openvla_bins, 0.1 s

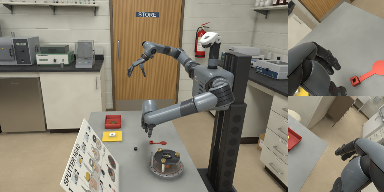R -53 -158 1657, -2 94 33, -99 1 -10, 96, tips 17 -13 122, 29 106 123, 6 107 125, -18 107 121. L 29 210 1251, -2 94 33, 12 33 -94, 36, tips 16 -21 123, 26 -73 125, 6 -73 124, -13 -40 67. Base. Camera 681, 2 -95 -33

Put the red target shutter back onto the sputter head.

128 128 128 128 128 128 255 128 128 128 128 128 128 128 128 128 128 128 128 130 133 130 129 129 129 94 128 128 128 128 128 128 128 128 128 128 128 128 128 128 128
